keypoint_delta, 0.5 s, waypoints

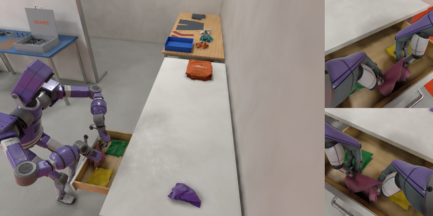R -458 1150 788, -39 85 35, 90 44 -5, 0, tips 16 47 121, 20 59 126, 4 55 125, -12 50 121. L -442 1150 877, -49 85 -19, -85 -42 33, 0, tips 18 -44 122, 22 -57 126, 5 -54 125, -12 -49 121. Base. Camera 1956, 1 66 75, 100 -2 0

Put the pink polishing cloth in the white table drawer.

R513500498t503524486i500475489m500491495r500500500 L513500498500499499500499499t502472485i497523489m499508495r500500500
